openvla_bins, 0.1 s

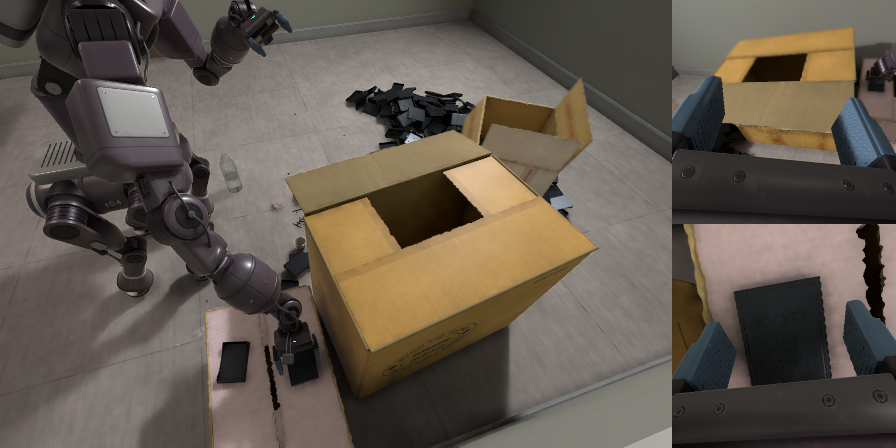R -103 384 893, 18 94 29, -96 23 -17, 94. L -181 -541 929, 63 66 -42, -73 68 -2, 94. Camera 1254, 0 -62 -79

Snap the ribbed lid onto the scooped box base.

128 131 131 128 128 128 255 128 128 128 128 128 128 255
